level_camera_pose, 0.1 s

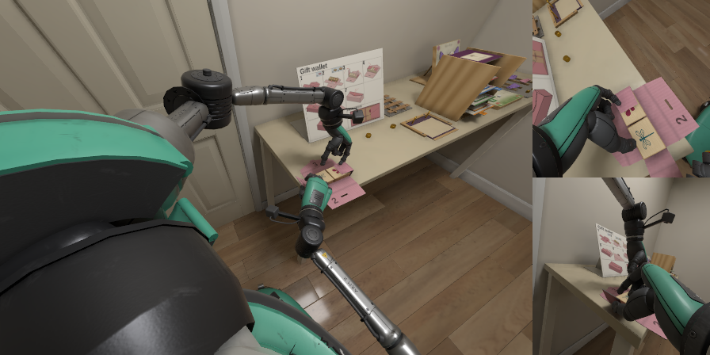R 94 459 366, -6 65 76, 50 -64 59, 7, tips 15 31 125, 16 62 125, 6 44 75, -9 40 66, -22 39 60. L 203 455 454, -27 90 -34, -86 -38 -34, 49, tips 15 -3 124, 15 -91 125, 6 -44 74, -10 -40 66, -22 -39 60. Base. Head 45 45. Camera 515, -5 75 66, 100 7 0
R523615342494565576550436559007t500500500i500500500m500500500r500500500l500500500 L551614363473590466414462466049t500500500i500500500m500500500r500500500l500500500 B500500500 E500500

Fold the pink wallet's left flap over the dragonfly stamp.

R527611343495563578558439554007t500501500 E499500
